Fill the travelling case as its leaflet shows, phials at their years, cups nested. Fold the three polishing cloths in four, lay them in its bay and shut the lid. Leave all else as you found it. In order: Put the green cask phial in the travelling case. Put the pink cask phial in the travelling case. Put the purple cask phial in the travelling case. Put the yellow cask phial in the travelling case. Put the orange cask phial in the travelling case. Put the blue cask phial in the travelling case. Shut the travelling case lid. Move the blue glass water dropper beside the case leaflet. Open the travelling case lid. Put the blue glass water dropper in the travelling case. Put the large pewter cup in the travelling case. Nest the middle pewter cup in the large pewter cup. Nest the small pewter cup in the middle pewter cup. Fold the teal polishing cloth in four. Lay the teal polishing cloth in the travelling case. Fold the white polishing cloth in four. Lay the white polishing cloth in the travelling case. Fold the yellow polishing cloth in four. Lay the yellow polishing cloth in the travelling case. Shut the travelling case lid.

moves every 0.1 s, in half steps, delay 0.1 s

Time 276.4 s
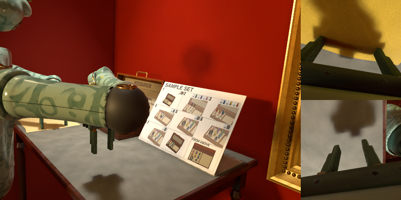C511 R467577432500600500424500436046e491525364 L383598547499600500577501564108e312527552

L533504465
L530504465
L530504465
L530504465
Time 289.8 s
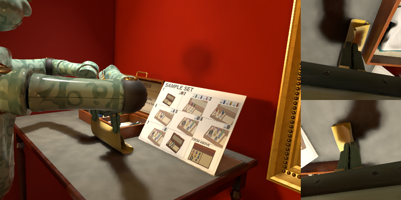C511 R471577479511599509424514436002e489526406 L441578515511599509576485564002e377522552

R468514472501500498500 L467514471501500498500
R468516472501500498500 L468516472503500497500
R467518474 L470518474
R469520475 L470520474
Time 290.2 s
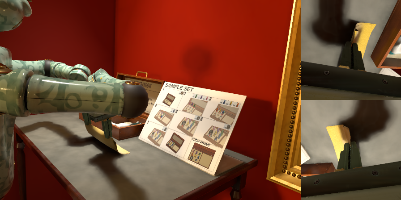C511 R464581473513599511425517436002e490529403 L435581509513599511575483564002e375525553

R471522475 L470522476
R471524475 L470524476
R471524475 L471526475
R473524476 L473526476
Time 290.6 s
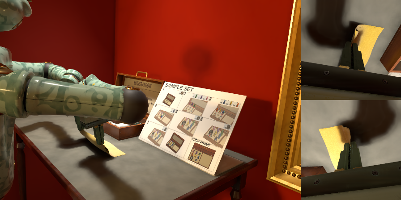C511 R458586468513599511425517436002e490532401 L428586504514598511575483564002e374528553

R476526479 L474526478
R477526480 L477528480
R480524483 L480524483
R483520485 L483518485
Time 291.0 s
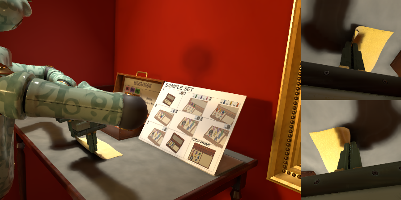C511 R453592464513599511425517436002e489536400 L423592499513598511575483564002e375532553

R485514490 L488514489
R490510494 L490510494
R495504496 L495506496
L498502499
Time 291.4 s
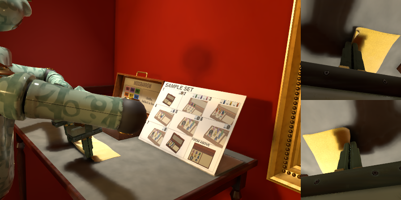C511 R450595461513599511425517436002e489538400 L420595497513599511575483564002e375535552

hold
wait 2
R497500497500500500518 L497502497499500502518
R492502493499500502522 L492504493497500503522
R488504489496500505500e498512499 L488504489496500505500
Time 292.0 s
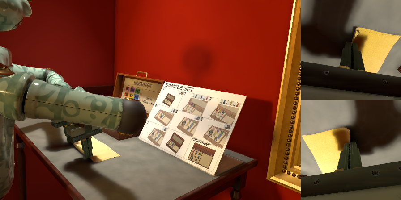C511 R450595461513599511425517436007e489538400 L420596496513599510575483564005e375535552

R483502485493500508500e498514499 L483502485495500506500
R479500482492500509500 L479500482492500509500
R476498479492500509500 L476498479491500511500e501500498
R474498478491500511500 L473498479492500512500
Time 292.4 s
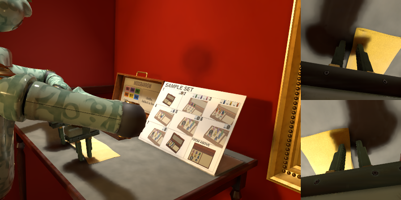C511 R446596458508599507424510436024e489541399 L417596493508599506576490564024e375537552

R477496480491500511504 L476496479494502510506
R486488488 L485484487495504506500
R494478495497500503512 L495468496497508503510
R500466497 L500454500497512503500
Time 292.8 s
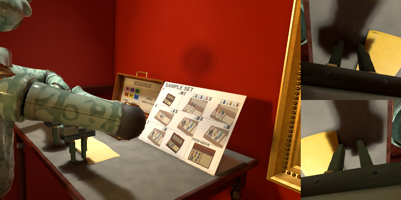C511 R442594454502600501424502436036e489540399 L412594490501600501578498563040e375535552

R505458494499500502508 L504448498497516503500
R512458486499500502500 L510458498499522502500
R521462476499500502505 L515474498500530500500
R531468468 L521482497500532500500
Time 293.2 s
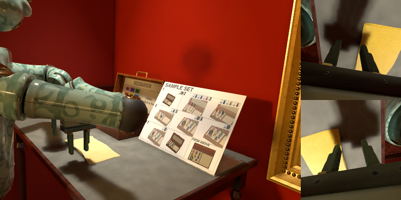C511 R443587453500600500424501435044e490536398 L413585490500600500584500553040e376530552

R536472462500500500505 L521486497500532500503
R538476459 L521486497500532500500
R540476458498500499506 L518486497500532500500
R540476458 L521486497501532498500
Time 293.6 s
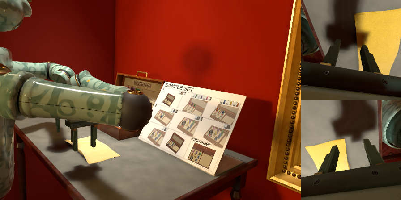C511 R450580445500600501424500435054e492531386 L417582489500600500595501531043e380526551

R538476459498500499505 L521486497501532498500
R540476458 L521484497500532500500
R540476458500500500506 L520486499500532500500
R538478459 L520486499500532500500
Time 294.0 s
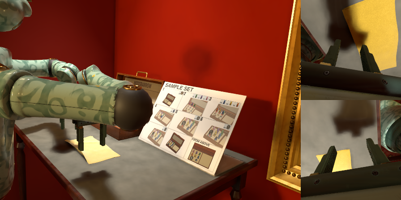C511 R460575435500600500424501435071e491525368 L423579489500600500600500505043e383521549

R538476459499500502504 L521486497500532500503
R537478461 L521486497501530498500
R536480462498500499504 L518488497501528498500
R531482468 L514490499500524500500
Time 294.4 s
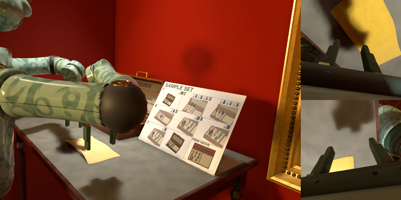C511 R469570426499600500424500435079e488522355 L427576488500600500598500481046e386518547

R525484474 L513490501500520500500
R519488482 L508492499498514499500
R512492486 L507494498498510499500
R505494491 L503498500500506500500
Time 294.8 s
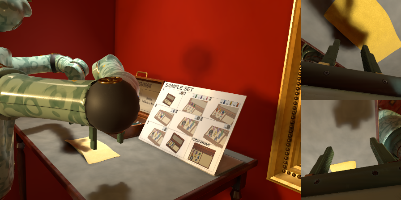C511 R474567421500600500424500435079e486521350 L430574488500600500595500468046e387516547

hold
R500500500
hold
hold
hold
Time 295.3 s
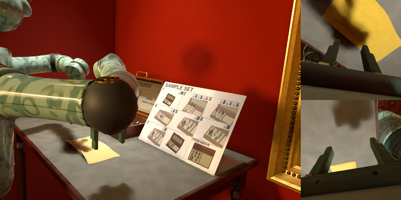C511 R474567420500600500424500435079e486520349 L430574488500600500594500466046e387516546

L504502498500504500500
L511508499500510500500
L517514499500518500500
L521518500500522500500
L526522501501526498500
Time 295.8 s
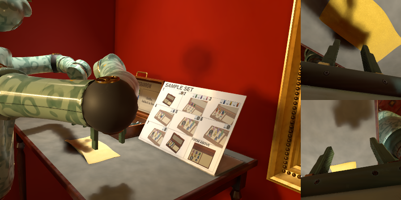C511 R474567420500600500424500435079e486520349 L433577488500600500590500457046e389517545

L528524501501530498503
L528526501500532500500
L531526501498530499500
L531524501500530497500
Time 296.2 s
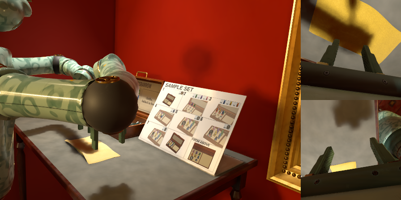C511 R474567420500600500424500435079e486520349 L439582488499600500580501440049e392518543

L530526499501530498500
L524530500500526500500
L518534500500520500500
L510536501
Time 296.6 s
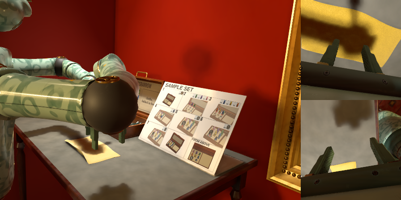C511 R474567420500600500424500435079e486520349 L445588488499600500565500424049e396520540

L503538500501504498500
L498532499
L500520500
L500514500
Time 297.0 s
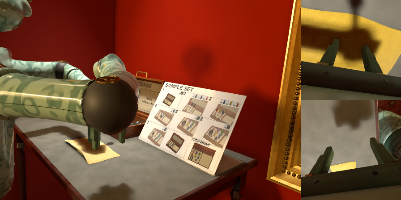C511 R474567420500600500424500435079e486520349 L446596488500600500561500421049e397525539

L498512499
L498510499
L500508500
L499504502500498500497
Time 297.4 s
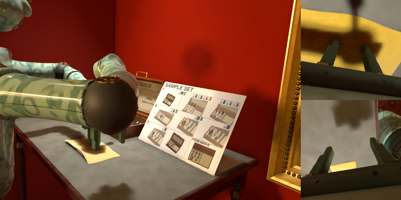C511 R474567420500600500424500435079e486520349 L446598488500600500561500421049e397527539

L499504502500498500496
hold
L500504500498500499503
hold
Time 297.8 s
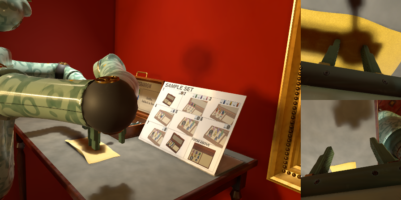C511 R474567420500600500424500435079e486520349 L446598488500600500562500421045e397527539

L497504500500500500500
hold
hold
L500504500500500500490
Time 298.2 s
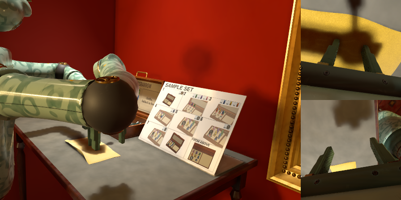C511 R474567420500600500424500435079e486520349 L446598488500600500562500421048e397527539

L500504500500500500490
hold
L497504500
L497504500498500499496
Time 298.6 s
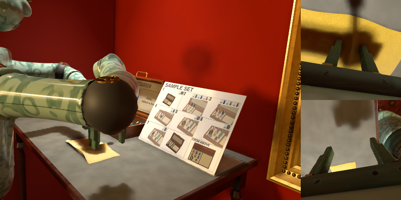C511 R474567420500600500424500435079e486520349 L447598488500600500562500421038e397527539

hold
hold
hold
L498504499499500502495
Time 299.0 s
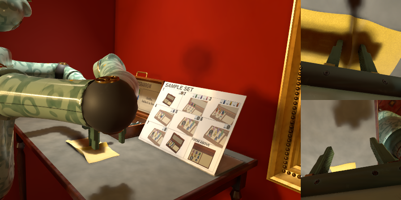C511 R474567420500600500424500435079e486520349 L446598488500600500562500421035e397527539

hold
L500504500500500500500
hold
L498504499500500500495
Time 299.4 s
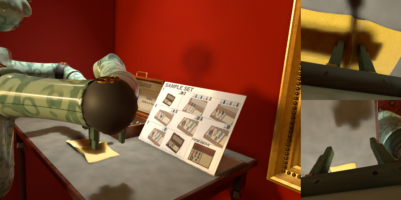C511 R474567420500600500424500435079e486520349 L446598488500600500561500421030e397527539

hold
hold
hold
L500504500500500500494
hold
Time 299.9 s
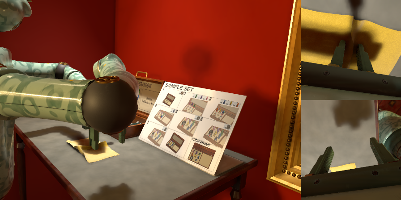C511 R474567420500600500424500435079e486520349 L446598488500600500561500421019e397527539

hold
L497504500
L497504500498500499495
hold
hold
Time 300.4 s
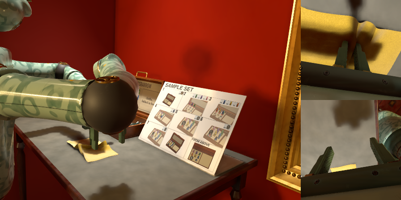C511 R474567420500600500424500435079e486520349 L446598488500600500561500421015e397527539

hold
L500504500500498500493
L500504500500498500493
L498504499500500500495
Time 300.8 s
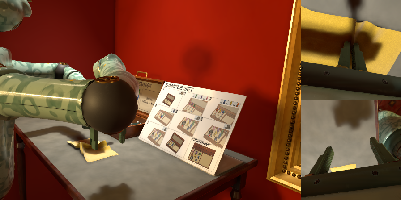C511 R474567420500600500424500435079e486520349 L446598488500600500562500421006e397527539

hold
hold
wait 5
L499492502
L497480500
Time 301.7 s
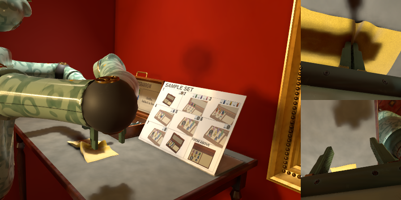C511 R474567420500600500424500435079e486520349 L446598488501600500562500421003e397527539

L498462499
L498448499
L500434500
L500426500
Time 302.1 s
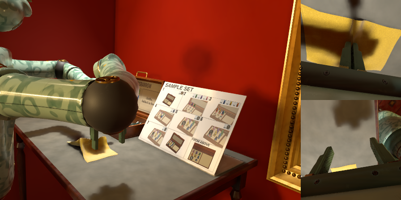C511 R474567420500600500424500435079e486520349 L446591488501600500562500421003e396522540

L499424502
L499426504
L502430507499510502500
L504436511499518502500
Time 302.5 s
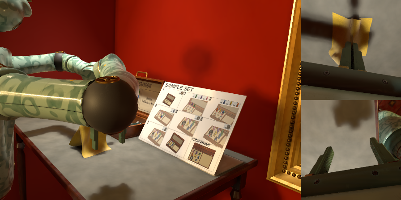C511 R474567420500600500424500435079e486520349 L446573489501600500561500421003e395510540

L505438515502522501500
L504442517502526501500
L504448520500528500500
L506452524500528500500
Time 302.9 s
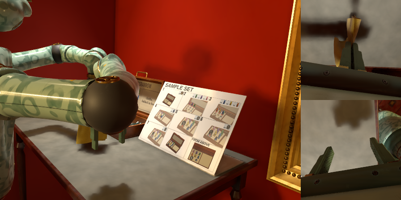C511 R474567420500600500424500435079e486520349 L448562492500600500548500412003e393504540

L507460528501526498500
L509470529501526498500
L508480531503526500500
L508488534504526498500
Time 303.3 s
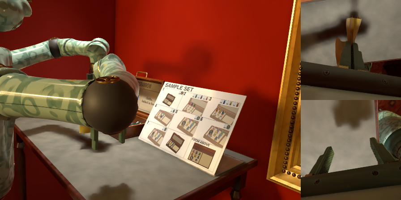C511 R474567420500600500424500435079e486520349 L449553498500600500530500404003e390498540

L511492536504526498500
L511494536504526498500
L509494535503526497500
L508494536503526497500
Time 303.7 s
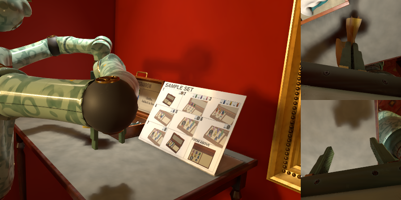C511 R474567420500600500424500435079e486520349 L452551506501600502508502400003e387496541

L510494538504526498500
L511494536504526498500
L511494536504528498500
L509494535504528498500
